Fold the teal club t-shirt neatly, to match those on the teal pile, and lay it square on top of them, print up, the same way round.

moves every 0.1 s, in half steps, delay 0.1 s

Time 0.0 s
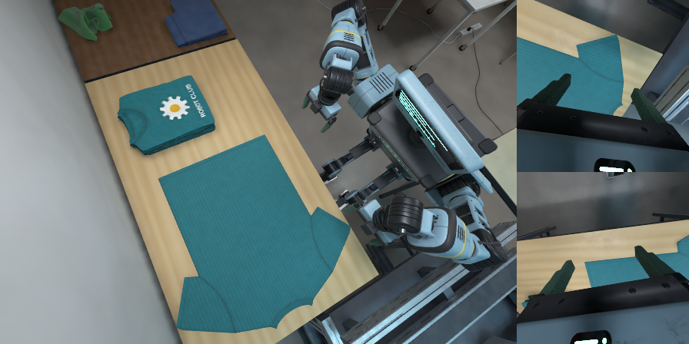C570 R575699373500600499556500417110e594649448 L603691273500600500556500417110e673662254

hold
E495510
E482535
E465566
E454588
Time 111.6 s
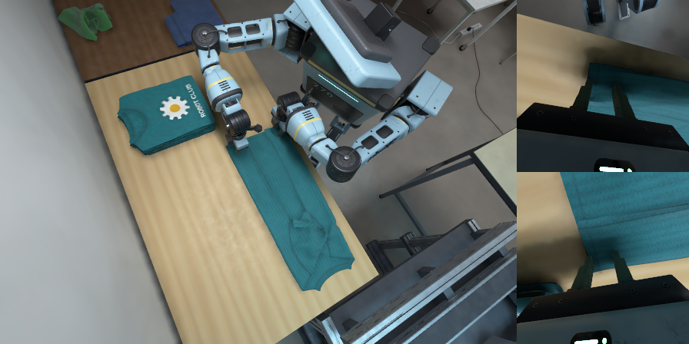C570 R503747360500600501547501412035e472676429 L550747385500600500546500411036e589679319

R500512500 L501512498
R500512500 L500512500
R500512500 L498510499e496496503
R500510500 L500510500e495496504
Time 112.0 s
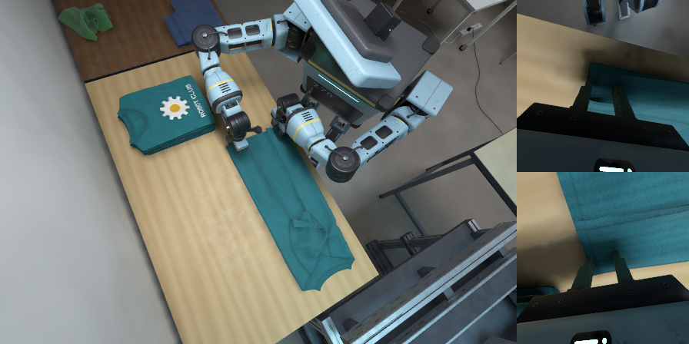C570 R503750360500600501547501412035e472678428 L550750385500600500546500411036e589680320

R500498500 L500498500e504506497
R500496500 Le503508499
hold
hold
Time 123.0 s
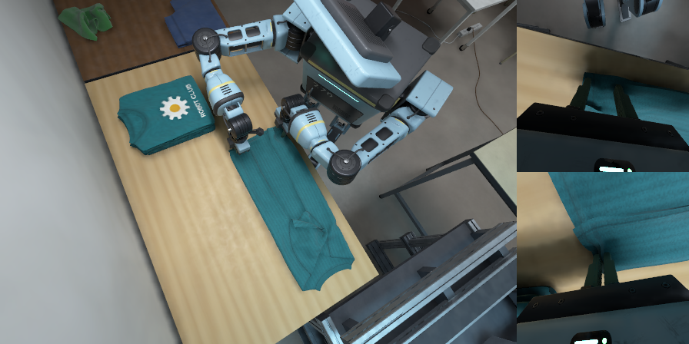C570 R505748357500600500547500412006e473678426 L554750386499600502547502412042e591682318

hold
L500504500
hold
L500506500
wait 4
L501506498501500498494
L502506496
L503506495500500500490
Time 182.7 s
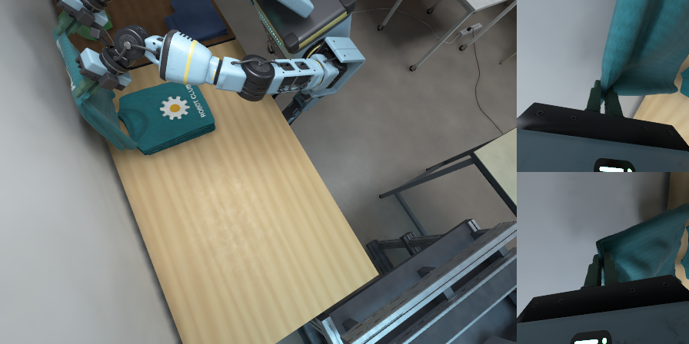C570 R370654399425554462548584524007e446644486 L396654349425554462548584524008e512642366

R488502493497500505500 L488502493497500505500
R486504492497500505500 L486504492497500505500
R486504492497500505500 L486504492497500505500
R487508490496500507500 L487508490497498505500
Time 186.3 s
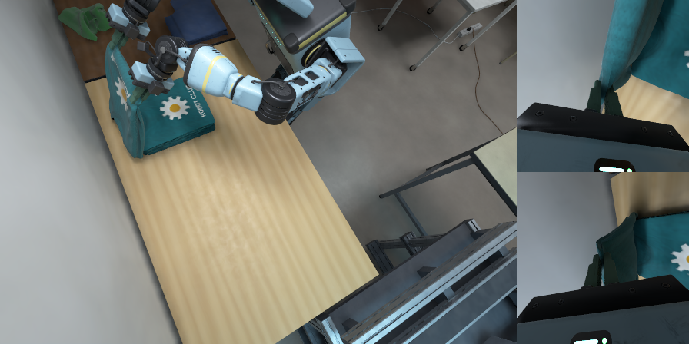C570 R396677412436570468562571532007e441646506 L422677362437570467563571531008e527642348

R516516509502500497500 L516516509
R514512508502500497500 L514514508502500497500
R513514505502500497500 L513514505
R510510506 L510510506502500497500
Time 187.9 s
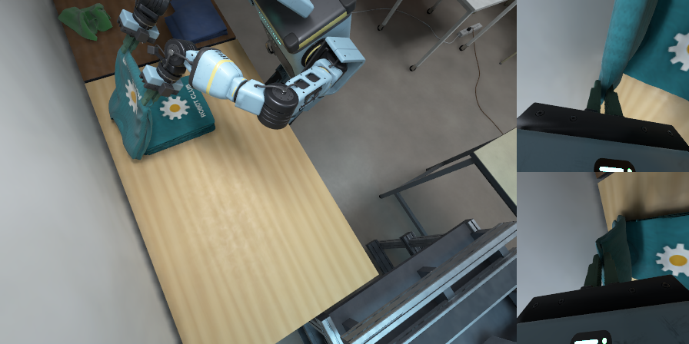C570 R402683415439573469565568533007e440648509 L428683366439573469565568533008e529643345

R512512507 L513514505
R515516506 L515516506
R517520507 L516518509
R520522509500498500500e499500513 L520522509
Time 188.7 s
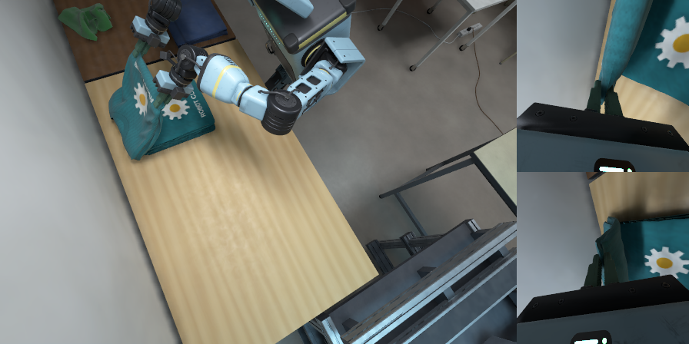C570 R409691419439573468564569534007e439650513 L435691369439573469565568534008e532645342

R527530513 L529532514e507534483
R527530513 L528530516499500502500e503560479
R527530513499498502500e500508504 L529532514e504576480
R529534514e497516510 L527534513499500502500e505578482
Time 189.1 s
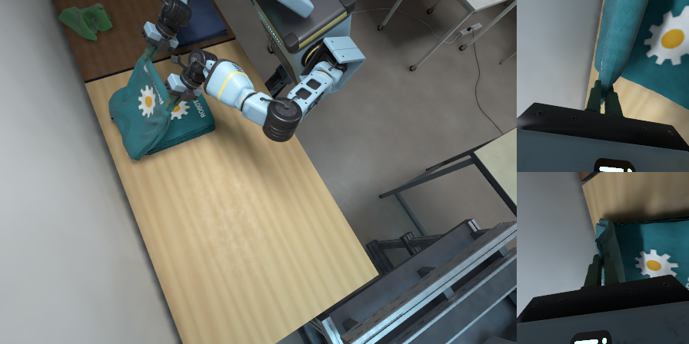C570 R415697421438572468564570533007e439652516 L441697372439572468564569534008e533652339

R529528514499500502500 L526530515e503570490
R528530516498500503500 L528532516498500503500e507570492
R526532515498500503500 L527532513e507570495
R527532513498500503500 L527532513497498505500e508568498
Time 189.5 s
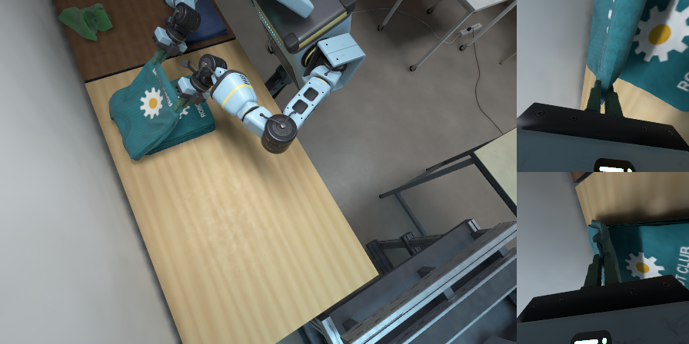C570 R422705425437570466562572533007e438656518 L448705375437570467562571533008e535672336

R527532513497500505500 L528530516496498507500e509564500
R528530516496500507500 L528530516496500507500e511562501
R528530516496500507500 L526532515496500507500e511562504
R526530515496500507500 L527532513496500507500e515560506
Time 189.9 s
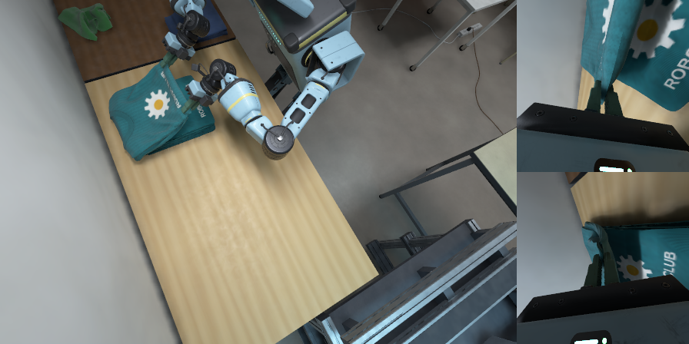C570 R427711427434567465559574531007e437660518 L453711378434567466559574531008e536682336

R527530513496500507500 L528530516496500507500e517556507
R528530516496500507500 L528530516496500507500e517554507
R528530516495500509500 L528530516495500509500e516550509
R526530515495500509500 L528528516495500509500e517548510
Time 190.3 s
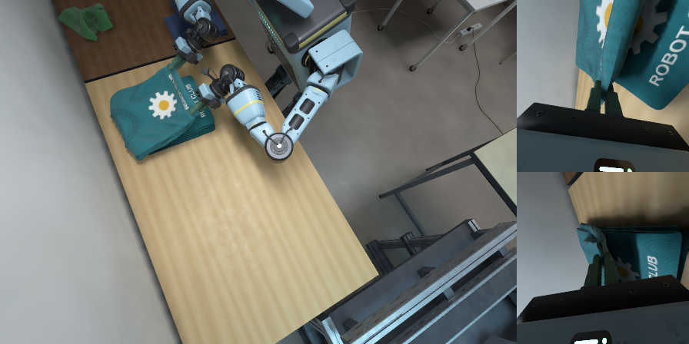C570 R433717430431562463555578529007e437664518 L459718381431562464555578529008e540694337

R527528513496500507500 L526528515495500509500e519546511
R524524514496500507500 L524526514496500507500e519542511
R523524513498500508500 L523524513496500507500e517536510
R521520512498500508500 L521520512496500507500e517532510
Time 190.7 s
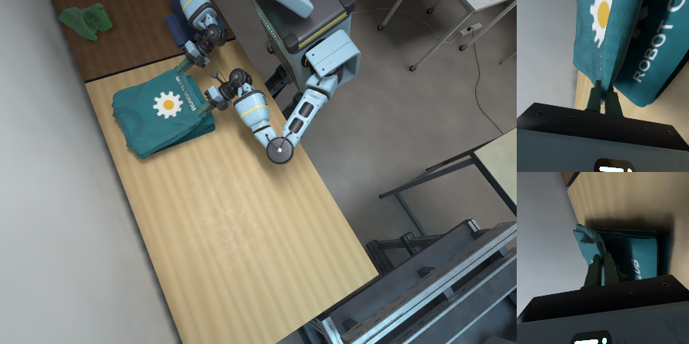C570 R439723433428557461550582526007e437670516 L465723384427557462550582527008e544704339

R519518511496502507500 L519520511496500507500e516530509
R516514509496500507500 L516516509496500507500e516526509
R514514508497500505500 L514512508497500505500e516526509
R509508505498500503500 L510508506e513522510
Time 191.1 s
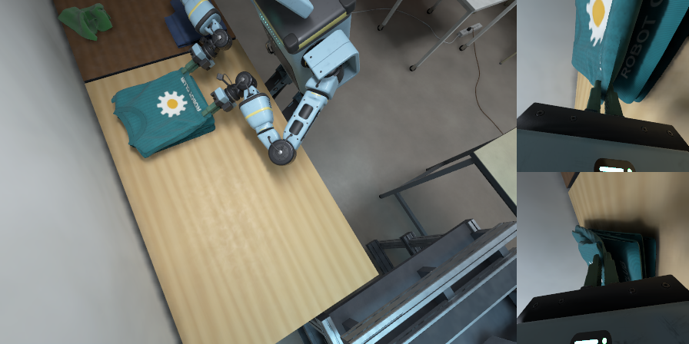C570 R443728436425552460546586524007e437674514 L469728386424552460546585524008e547711341

R507508504499500502500 L507508504499500502500e511520509
R503504502 L503504502
hold
hold
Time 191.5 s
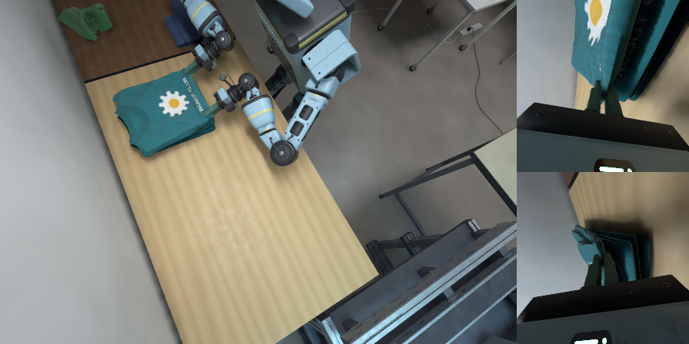C570 R444729436424550459544587523007e437676513 L471729387424550460545586523008e550714342

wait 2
R502504501 L502506501499498502500
R503510502501500503500 L502512501e510520510
R505514503 L503516502499500502500e516526511
R506514501 L505514503e517524510
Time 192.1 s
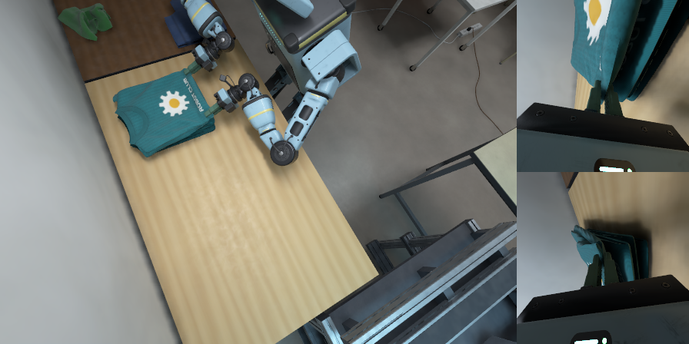C570 R444730436423550459544587523007e437677513 L471730387424550459544587524008e550716343

R505514503 L507512504e515520511
R505510503 L505510503e513518510
hold
R502502501
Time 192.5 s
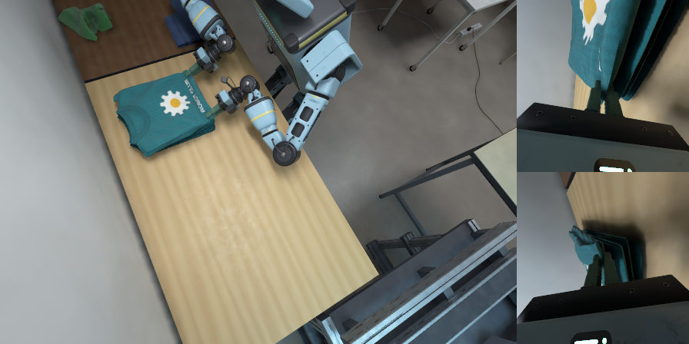C570 R446733437423549459543587524007e438679512 L472733388423549459544587523008e554721345

L500500500
hold
hold
R500498500501502498509 L500498500500500500508
R498494499501502498517 L500496500501500498516e505510507
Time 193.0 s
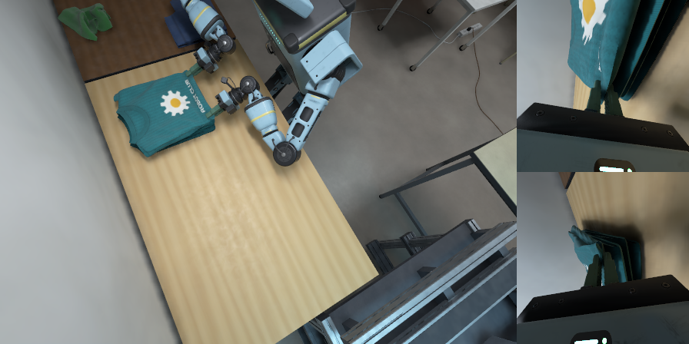C570 R446733437423550459544587524007e438679512 L472733388423549459544587523009e554721346

R497492498 L500496500501500498500e508516511
R497492498500500500507 L498494499501500498506e506514510
R498492499 L497492498e502510508
R498492499 L498494499e504512509
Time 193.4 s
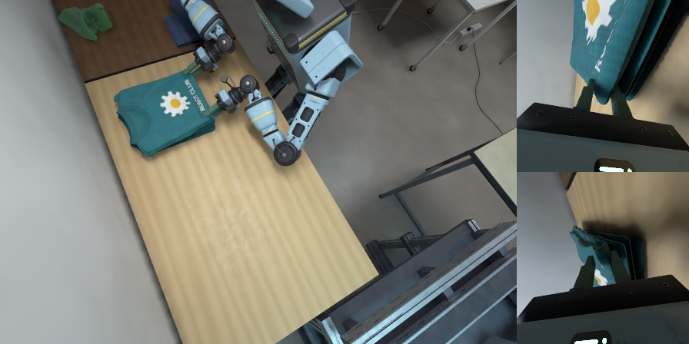C570 R445732437423550460544587523030e438678512 L471732387423550459544587523030e555723347

R502496501 L502496501e506514510
R505496503 L505496503e508514511
R514498508 L514496508e511516513
R521496512 L521496512e513518514
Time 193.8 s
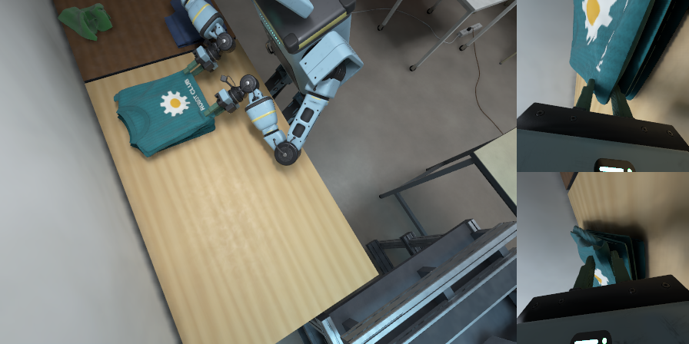C570 R446731437423550460544587524030e437678512 L472731387424550459544587523030e556726349

R526496515502500497500 L526496515501500498500e513524521
R530494517503500495500 L530494517503500495500e512530527
R530492517504500493500 L530492519504500493500e511532534
R529492514505500491500 L528492516505500491500e508528534
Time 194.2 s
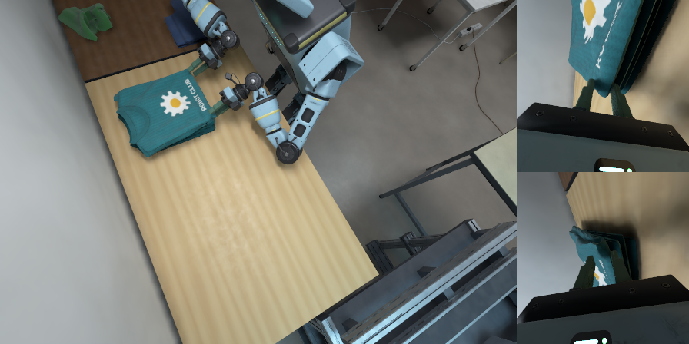C570 R451730440424552460546585524030e438678511 L477730390424552460546585524030e559731353

R517494510 L517494510e503518523
hold
hold
hold
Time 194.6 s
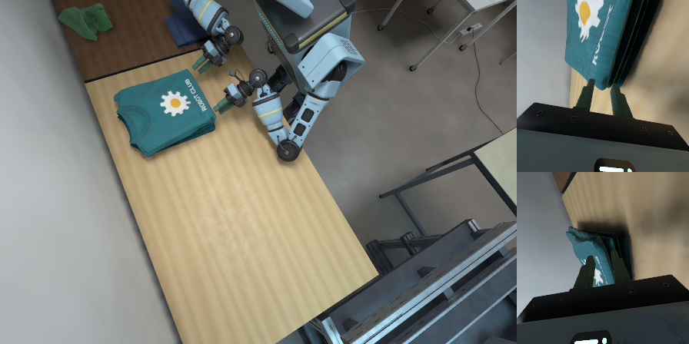C570 R455729442427556462549583526030e438678511 L481729393426556461549583526030e560735358

R500498500
R499488497e505520516 L500490500e512506520
R499472497e513534535 L498472499e524506543
R500500500e499498497 L500500500500500500500
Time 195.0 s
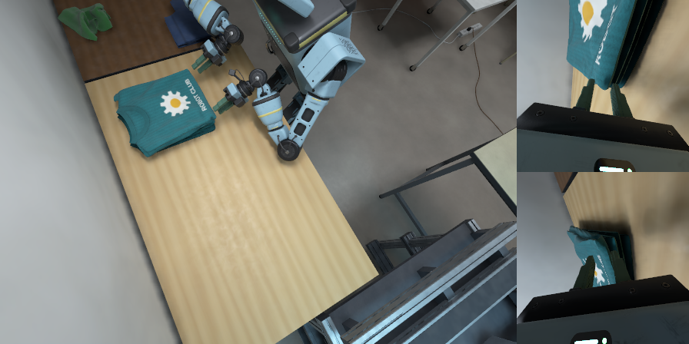C570 R455728442427556462550583526030e438680512 L481728392426555461549583526030e561735359

hold
hold
hold
hold
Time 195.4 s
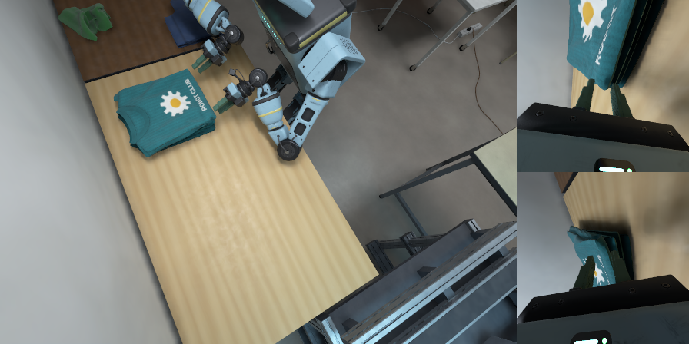C570 R455727442426556462549583526030e438680511 L481727392426555461549583526030e560735359

R500500500
Le493488487
Le483470470
Le477458460
Le474456460
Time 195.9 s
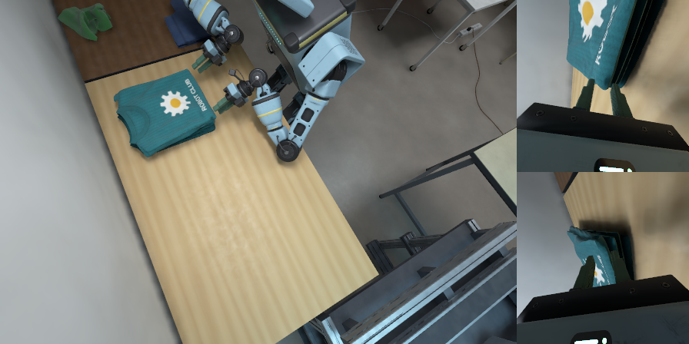C570 R455727442426556462549583526030e438680512 L481727392426555461549584526030e559732356

Le475456463
Le473454467
Le477458471
hold
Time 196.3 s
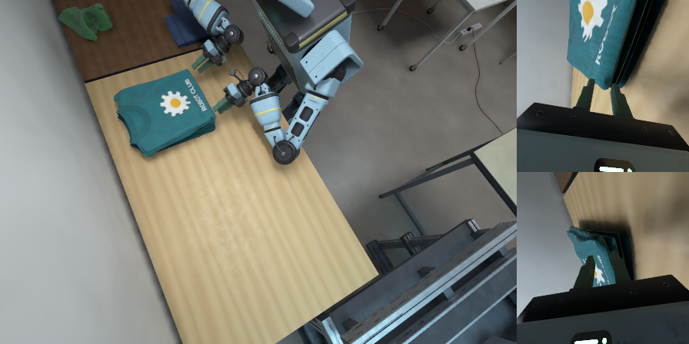C570 R455727442426556462549583526030e438680512 L481727392426555461549584526030e553723348

hold
hold
B496500500
B485500500
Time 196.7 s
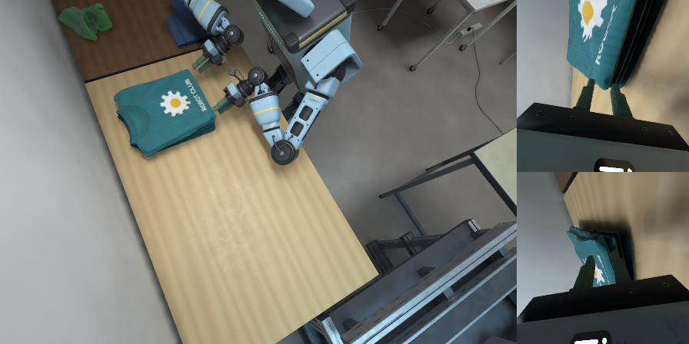C570 R455727442426556462549583526030e438680512 L481727392426555461549583526030e552720346

B471500500
B458500501
B447500501
B441500501
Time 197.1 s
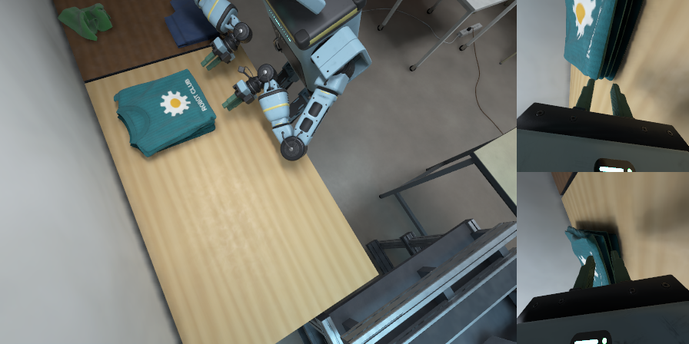C570 R467727448427556461549583526030e447680517 L493728398426555461549583526030e561720351

B439500501
B441500501
B448500501
B457500501
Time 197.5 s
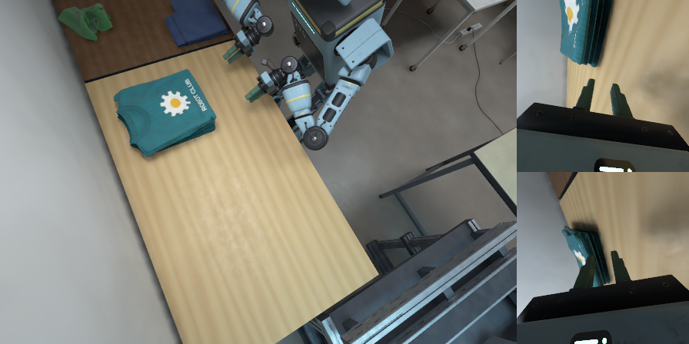C570 R492727462426556461549583526030e474680531 L519727412426555461548584526030e589720366

B469500501
B484500500
hold
hold
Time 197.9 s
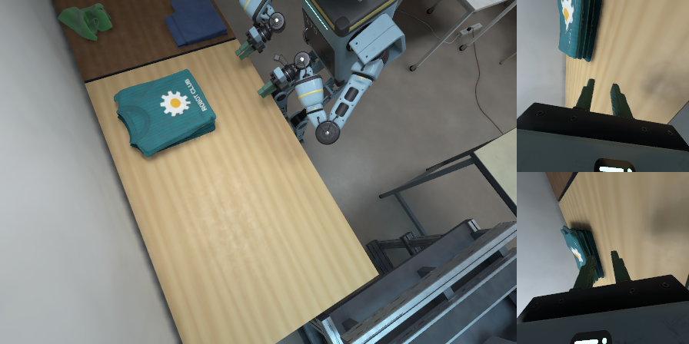C570 R500727466426555461549583526030e482680535 L527727416426555460548584526030e597720371

hold
hold
hold
hold
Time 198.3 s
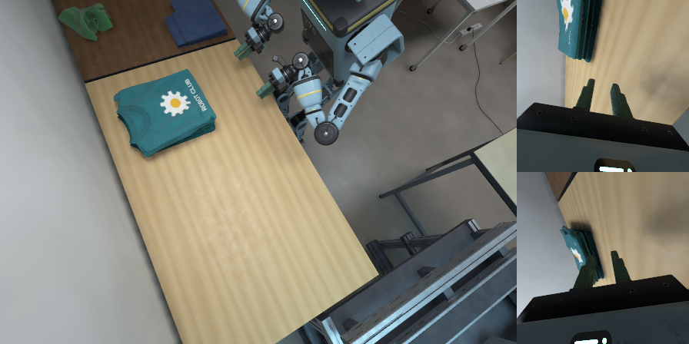C570 R499727465427556461549583526030e482680535 L526727416426555461549583526030e596720370

hold
hold
hold
hold
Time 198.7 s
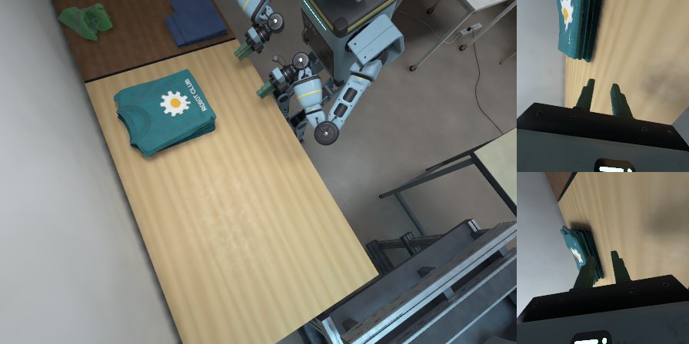C570 R499727465427556461549583526030e482680535 L526727416427555461549583526030e596720370

hold
hold
hold
hold
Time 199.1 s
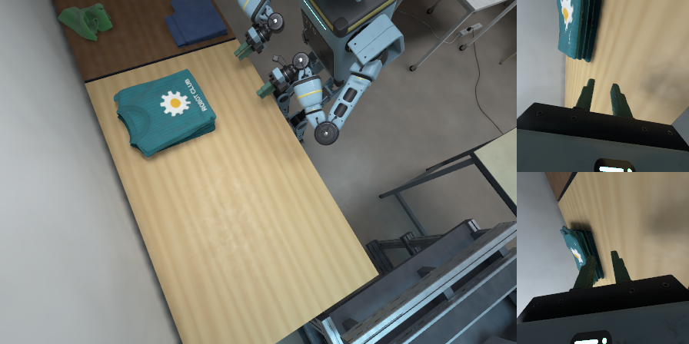C570 R499727465427556461549583526030e482680535 L526727416427555461549583526030e597720370

hold
hold
hold
hold
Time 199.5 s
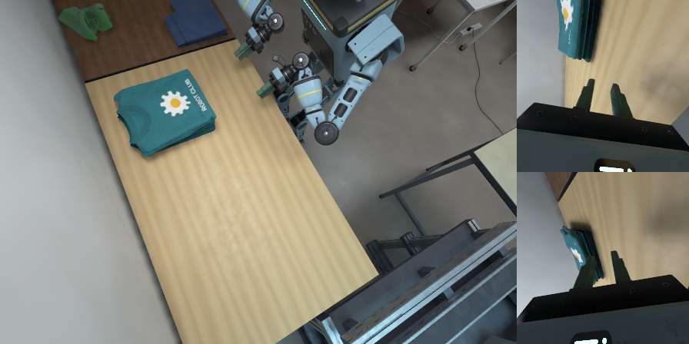C570 R499727465427556461549583526030e482680535 L526727416427555461549583526030e597720370

done
